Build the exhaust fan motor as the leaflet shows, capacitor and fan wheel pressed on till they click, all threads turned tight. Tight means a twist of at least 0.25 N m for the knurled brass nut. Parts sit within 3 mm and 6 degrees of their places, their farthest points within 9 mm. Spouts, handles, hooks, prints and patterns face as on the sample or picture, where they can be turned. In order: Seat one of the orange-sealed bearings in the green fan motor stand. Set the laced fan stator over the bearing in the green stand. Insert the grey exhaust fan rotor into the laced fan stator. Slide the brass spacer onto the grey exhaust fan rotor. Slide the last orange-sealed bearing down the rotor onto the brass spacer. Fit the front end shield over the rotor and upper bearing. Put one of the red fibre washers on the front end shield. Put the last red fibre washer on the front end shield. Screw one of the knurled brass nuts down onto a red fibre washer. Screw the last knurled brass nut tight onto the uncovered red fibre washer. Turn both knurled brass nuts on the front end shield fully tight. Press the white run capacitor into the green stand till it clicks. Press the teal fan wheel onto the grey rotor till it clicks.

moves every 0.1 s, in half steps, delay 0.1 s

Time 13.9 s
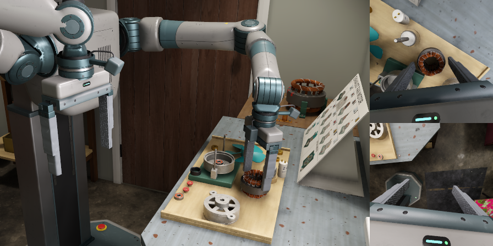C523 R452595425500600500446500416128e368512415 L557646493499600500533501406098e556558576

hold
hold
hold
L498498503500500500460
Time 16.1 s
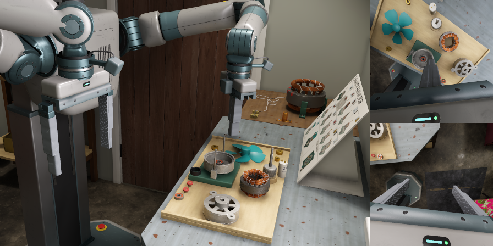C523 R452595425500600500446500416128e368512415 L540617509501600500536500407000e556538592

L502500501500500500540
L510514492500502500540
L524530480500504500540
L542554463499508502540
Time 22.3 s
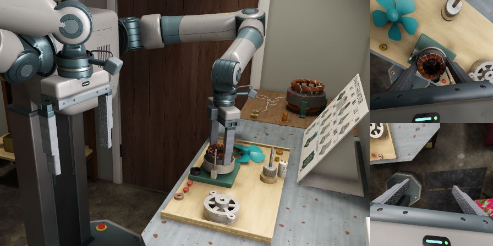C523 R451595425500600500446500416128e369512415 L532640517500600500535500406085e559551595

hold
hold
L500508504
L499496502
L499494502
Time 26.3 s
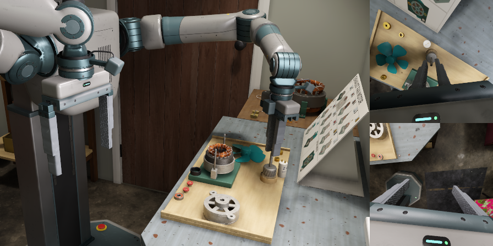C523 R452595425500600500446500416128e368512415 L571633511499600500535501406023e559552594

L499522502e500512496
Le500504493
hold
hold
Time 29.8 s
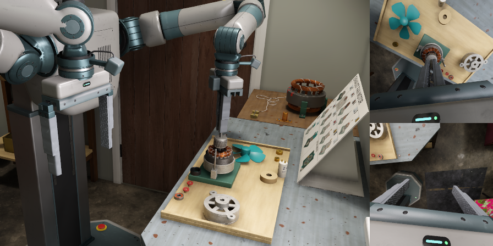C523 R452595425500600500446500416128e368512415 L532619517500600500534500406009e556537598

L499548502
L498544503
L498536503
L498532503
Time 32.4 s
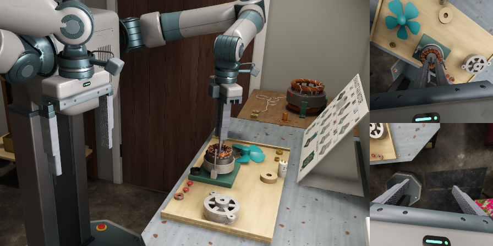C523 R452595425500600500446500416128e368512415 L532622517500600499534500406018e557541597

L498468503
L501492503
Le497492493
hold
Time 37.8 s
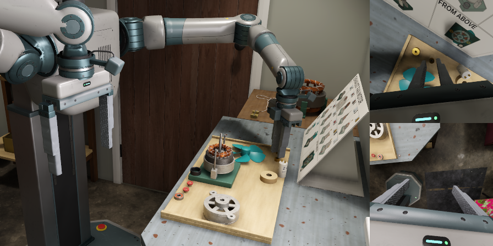C523 R452595425500600500446500416128e368511415 L584649543499600502534502406030e559559620

L500524500
L500526500
L499520502
hold
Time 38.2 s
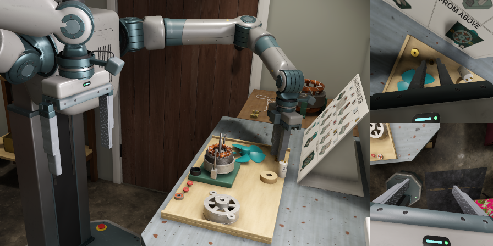C523 R452595425500600500446500416128e368511415 L584653543499600502534502406030e560561619

hold
hold
L497500501500500500481
hold
hold
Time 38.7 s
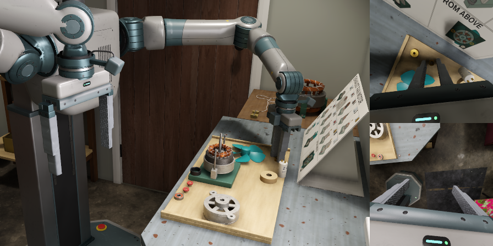C523 R452595425500600500446500416128e368511415 L584654543499600502534502406030e560561619

L499498502
L497496501
L492478497500500500495
L481456493498500499504
L458430481
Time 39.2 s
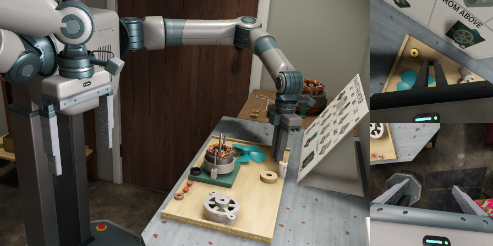C523 R452595425500600500446500416128e368512415 L584653542499600502534502406015e560561619

L435412469
L414404460498500499500
L404404454
L398408453e496444469
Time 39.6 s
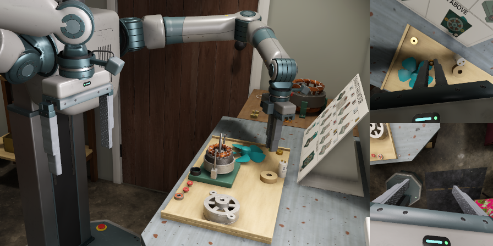C523 R452595425500600500446500416128e368511415 L575641538500600501534501406015e559555619

L392412449
L390414450499502502500
L388416449
L388420449
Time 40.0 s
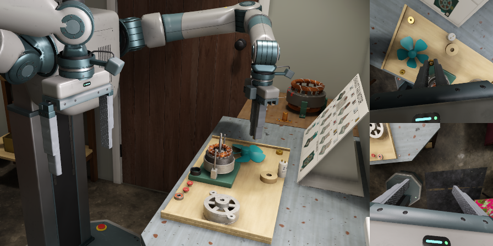C523 R452595425500600500446500416128e368512415 L559627530500600500534500406015e558546614

L387428451e489450434
L393446452e487454433
L406468458
L431494471
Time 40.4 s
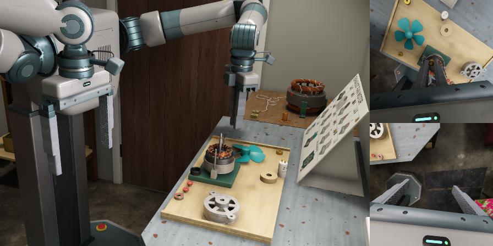C523 R452595425500600500446500416128e368511415 L541615521500600500533500406015e557537604

L457514482
L478518493
hold
hold
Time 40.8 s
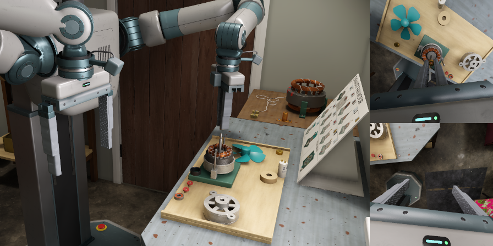C523 R452595425500600500446500416128e368512415 L532615517499600500533500406015e556536598

hold
hold
L499510502
L499520502
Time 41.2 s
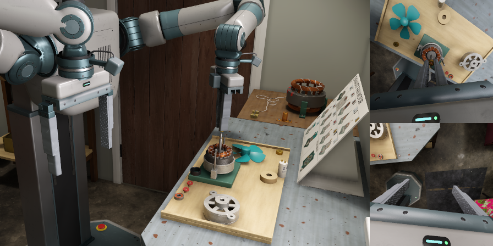C523 R452595425500600500446500416128e368512415 L532616517499600500533500406015e556537598

L499532502
L499536502
L499538502
L498540503
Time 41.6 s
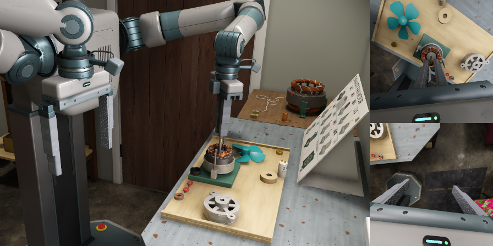C523 R452595425500600500446500416128e368512415 L532621517499600500533500406015e557539597

L498548503
L498552503
L498550503
L499540502e504522493
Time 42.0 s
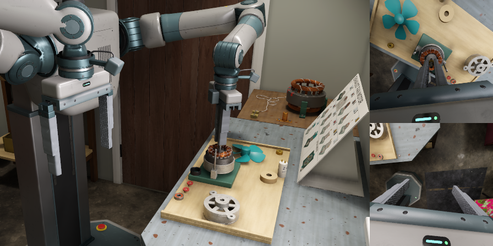C523 R452595425500600500446500416128e368512415 L532629517499600500533500406015e558544596

Le501510494
L499510502
hold
hold
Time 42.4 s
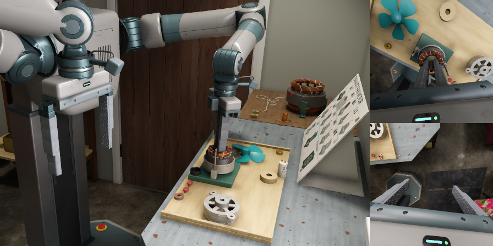C523 R452595425500600500446500416128e368512415 L532633517499600500533500406015e558546595

L499500502500500500510
L499500502500500500507
hold
L498504503500500500500
L498500503
L498482503
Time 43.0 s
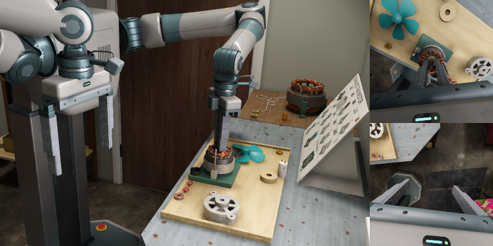C523 R452595425500600500446500416128e368512415 L532633517500600500533500406021e558546596

L498456503
L499422502
L497402501
L491410492
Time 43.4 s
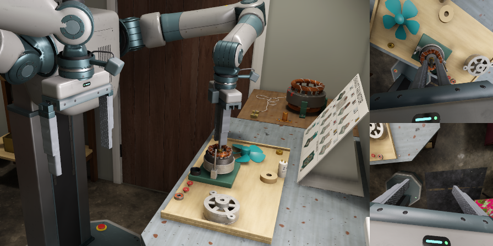C523 R452595425500600500446500416128e368512415 L532625517500600500533500406022e558543596

L482434484500500500519e488462481
L466472467e488476455
L454508453
L444542439500498500500
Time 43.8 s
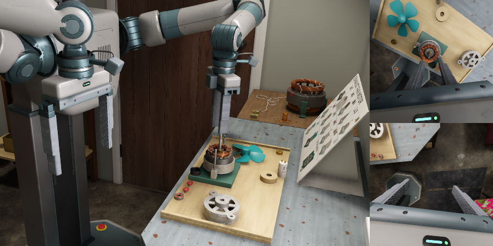C523 R452595425500600500446500416128e368511415 L529616513500600500533500406041e556536594

L437568430
L432582427
L431590426498498499500
L431590426
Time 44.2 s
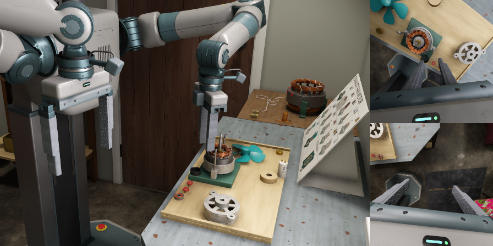C523 R452595425500600500446500416128e368511415 L519626502500600501534501406041e554540580

L431592426e470556394
L432590427
L436586432
L446570443
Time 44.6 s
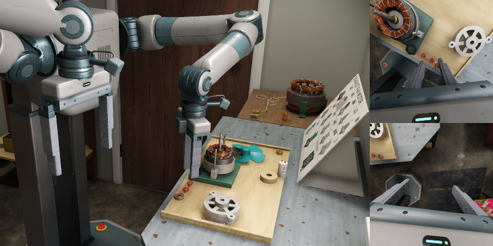C523 R452595425500600500446500416128e369511415 L508641490500600500535500406041e549549562

L458554457
L474530474
hold
hold
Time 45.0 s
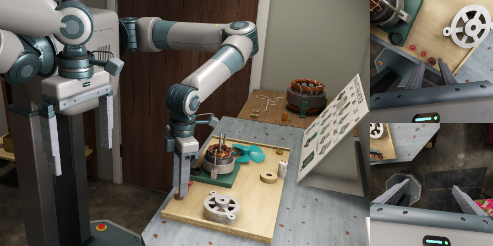C523 R452595425500600500446500416128e369511415 L502650483500600500535500406041e545556552

L498500503500498500500
hold
hold
L501514503
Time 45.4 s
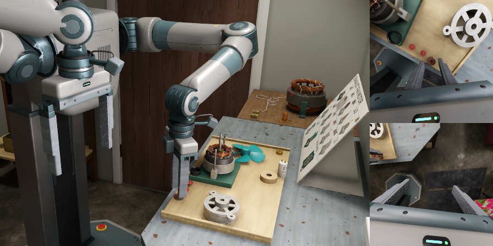C523 R452595425500600500446500416128e369511415 L502650483500600500536500407041e544556551

L501526503
L501528503
L501520503
hold
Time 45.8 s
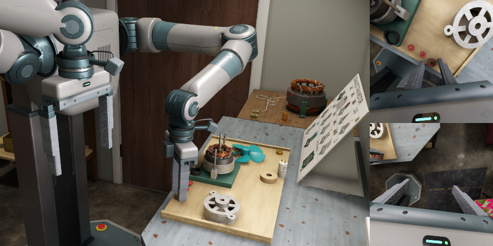C523 R452595425500600500446500416128e369511415 L502654483500600500536500407041e544559551

hold
hold
L499498502500500500460
hold
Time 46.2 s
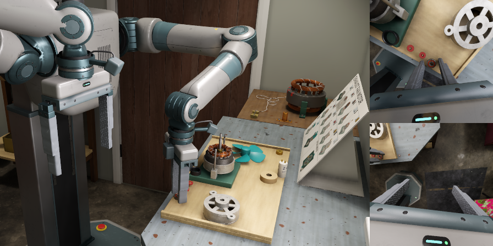C523 R452595425500600500446500416128e369511415 L502655483500600500536500407040e544559551

hold
hold
L500494504
L501474506
L505448508
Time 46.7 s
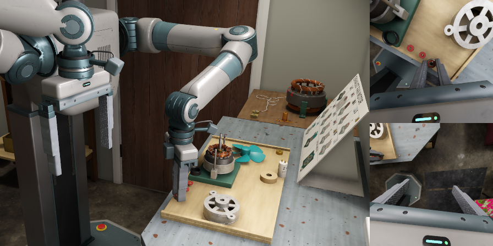C523 R452595425500600500446500416128e369511415 L502654483500600500536500407026e544559551

L514416518
L527392533e519428549
L542382554499500502500e527422574
L557384571
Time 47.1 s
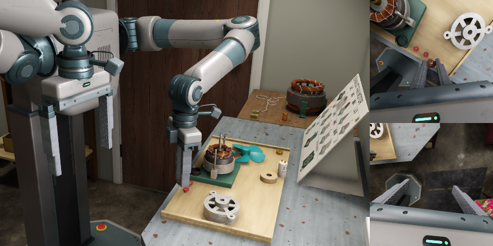C523 R452595425500600500446500416128e369511415 L504641486500600500536500407026e546552555

L570396584
L578406591
L583416597
L584422600
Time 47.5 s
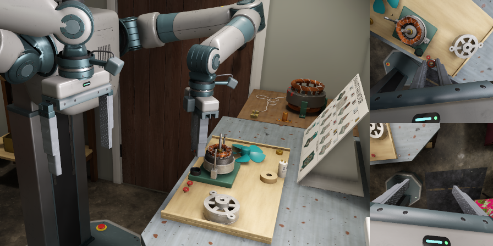C523 R452595425500600500446500416128e369511415 L516625498500600499536499407026e552541571

L581438597e519472618
L573456588
L555484567
L537506547
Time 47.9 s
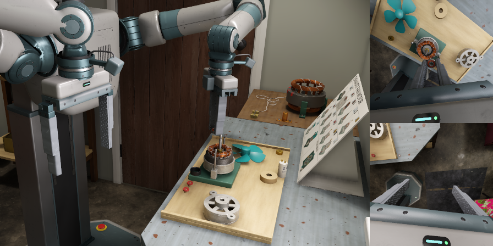C523 R452595425500600500446500416128e368511415 L528616513500600499536499407026e555536591

L519514526
hold
hold
hold
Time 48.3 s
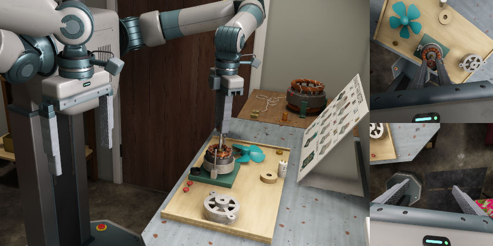C523 R452595425500600500446500416128e368511415 L532617517500600500536500407026e557538598

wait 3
L501498503
hold
hold
L499506502
L499514502
L499526502
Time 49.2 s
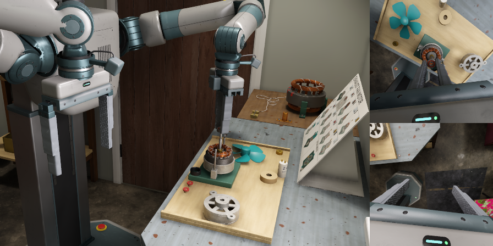C523 R452595425500600500446500416128e368511415 L532618517500600500536500407026e557538598

L499536502
L499544502
L500546504
L501544503
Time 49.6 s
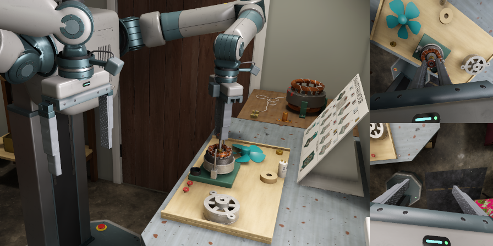C523 R452595425500600500446500416128e368511415 L532624517500600500536500407026e557541597

L500538504500500500510
L500526504
L501510503
L499486502e497486498
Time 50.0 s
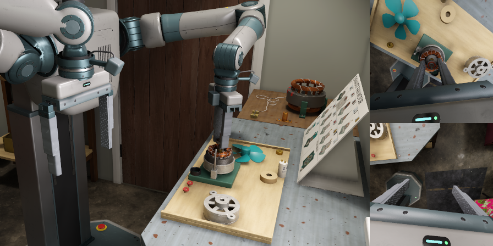C523 R452595425500600500446500416128e368511415 L532630517500600500536500407036e558545597

L499470502
hold
L499486502
hold
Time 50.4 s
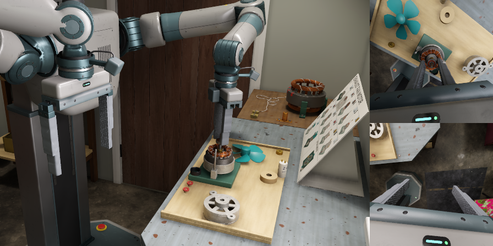C523 R451595425500600500446500416128e368512415 L532626517500600500536500407036e558542597

hold
L501500503500500500478
hold
hold
hold
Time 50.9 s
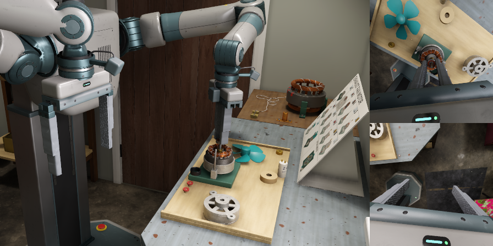C523 R452595425500600500446500416128e368512415 L532626517500600500536500407026e558542597

L498504503
L498514503
L498526503
L500532504
L500534504
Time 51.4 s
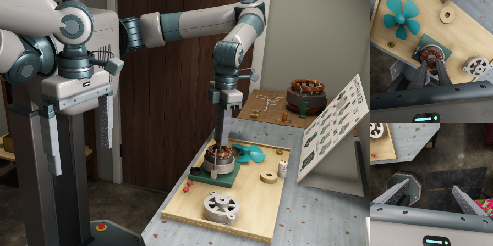C523 R452595425500600500446500416128e368512415 L532628517500600500536500407026e558543597

L500536507
L500542507
L502542508
L502538508
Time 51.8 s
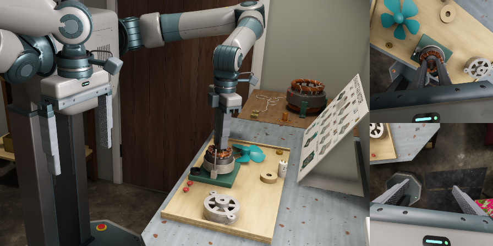C523 R451595425500600500446500416128e369512415 L532631517500600499536499407026e558546596

L502534508
hold
L502534508
hold
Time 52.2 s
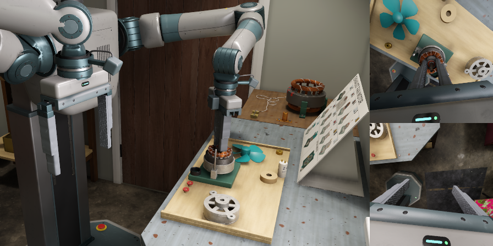C523 R451595425500600500446500416128e369511415 L532632517500600500536500407026e558546596

hold
L500516504
L498502503
L498498503
L498498503500500500510
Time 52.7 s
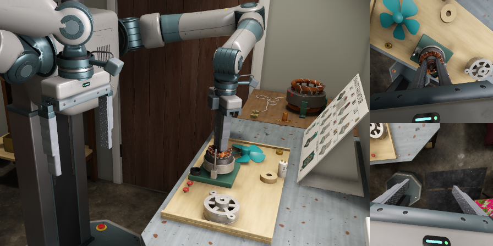C523 R452596425500600500446500416128e369512415 L532632517500600500536500407026e558546596

hold
hold
L499498502
L499494502
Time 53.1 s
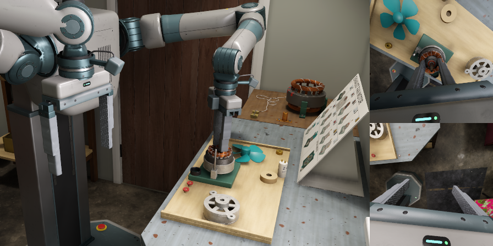C523 R452595425500600500446500416128e368512415 L532632517500600500536500407036e558546596

L499474502
L499448502
L500418496e490452501
L499400487500498500514e485440493
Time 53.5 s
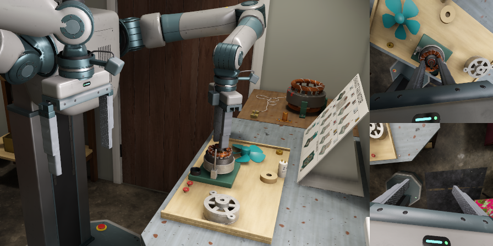C523 R452595425500600500446500416128e368512415 L532628517500600500536500407036e558545597

L498408468500490500500
L496430450502478501500
L495466429502466501500
L496496412500460500500
